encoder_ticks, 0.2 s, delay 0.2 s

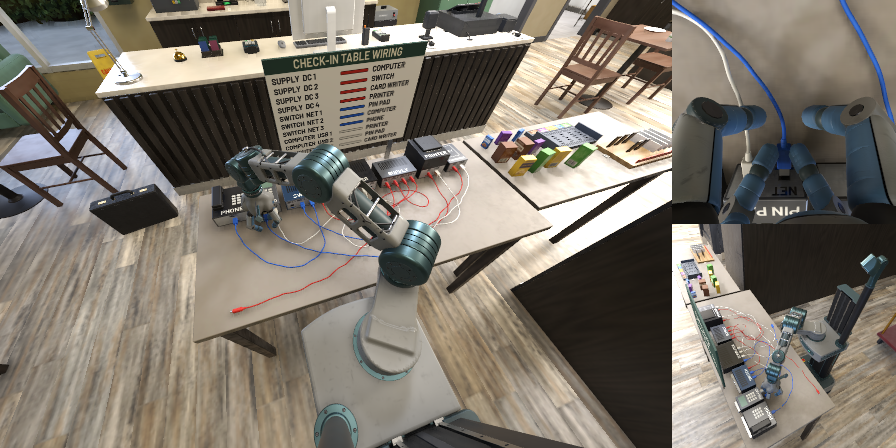R joints 34 -76 53 64 2 62 -4, 578 243 39, 2 0 -100, 71 71 2, 39, tips 0 -37 157, 38 0 157, 0 21 159, -21 0 159. Torso joints 576. Base. Head -17 54. Camera 10 141 719, 56 -17 -81, -30 -95 0
2435,1182,2652,2772,2066,2757,2001,39,0,-37,157,38,0,157,0,21,159,-21,0,159,576,0,0,2048,1852,2662

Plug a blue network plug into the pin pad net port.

2426,1191,2655,2764,2087,2756,1982,24,0,-38,158,38,0,157,0,8,153,-8,0,153,576,0,0,2048,1853,2662
